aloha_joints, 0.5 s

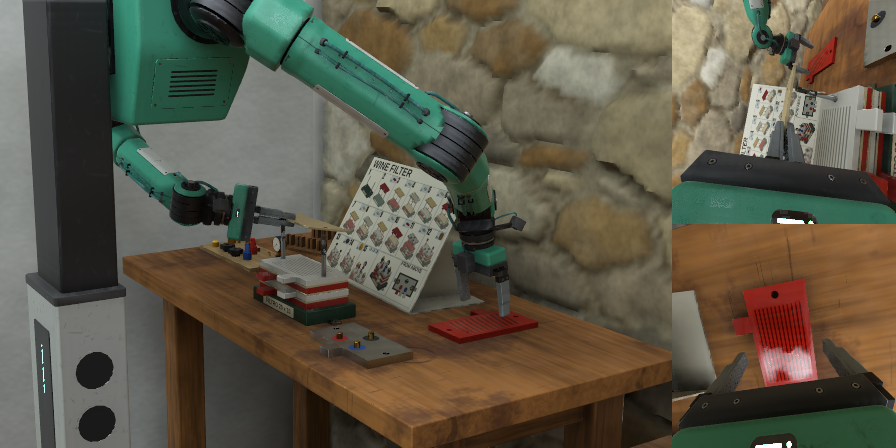R joints 51 30 -84 72 -127 60 50, 634 -202 876, 17 0 -99, 0 -100 -1, 110. L joints 12 49 -87 120 -75 -55 19, 360 98 1017, 87 -45 -17, -20 0 -98, 3. Torso joints 897. Base. Camera -639 -1700 1457, 51 83 -21, 85 -53 0
[0.208, 0.848, -1.513, 2.096, -1.310, -0.952, 0.340, 0.03, 0.898, 0.526, -1.472, 1.259, -2.209, 1.052, 0.870, 1.00, 0.897, 0.000, 0.000, 0.000]

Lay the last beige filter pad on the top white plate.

[0.207, 0.843, -1.519, 2.079, -1.322, -0.954, 0.349, 0.00, 0.897, 0.526, -1.472, 1.257, -2.209, 1.051, 0.870, 1.00, 0.897, 0.000, 0.000, 0.000]
